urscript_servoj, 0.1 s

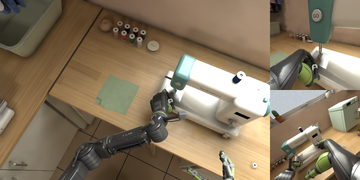R joints 68 57 -37 138 -134 88 -53, 471 -174 250, 59 67 -46, 75 -66 0, 96, tips 15 -12 123, 21 106 124, 4 106 125, -13 107 122, -28 104 102. L joints 61 1 -47 74 0 -84 99, 684 2 60, 49 -36 -80, -70 -71 -11, 6, tips 18 -31 107, 18 -60 108, 6 -44 67, -10 -42 60, -21 -40 54. Torso joints 323. Camera 349 15 980, 32 15 -94, 43 -90 0
servoj([1.1923, 0.9920, -0.6400, 2.4140, -2.3339, 1.5335, -0.9204]) # right
rq_move(0) # right
set_thumb([0.015, -0.012, 0.123]) # right
set_index([0.021, 0.106, 0.124]) # right
set_middle([0.004, 0.106, 0.125]) # right
set_ring([-0.013, 0.107, 0.122]) # right
set_little([-0.028, 0.104, 0.102]) # right
servoj([1.0725, 0.0166, -0.8277, 1.2903, -0.0032, -1.4585, 1.7313]) # left
rq_move(239) # left
set_thumb([0.018, -0.031, 0.107]) # left
set_index([0.018, -0.060, 0.108]) # left
set_middle([0.006, -0.044, 0.067]) # left
set_ring([-0.010, -0.042, 0.060]) # left
set_little([-0.021, -0.040, 0.054]) # left
set_torso([0.323])

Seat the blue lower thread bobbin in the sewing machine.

rq_move(225) # left
set_thumb([0.018, -0.026, 0.108]) # left
set_index([0.018, -0.065, 0.108]) # left
set_middle([0.006, -0.044, 0.066]) # left
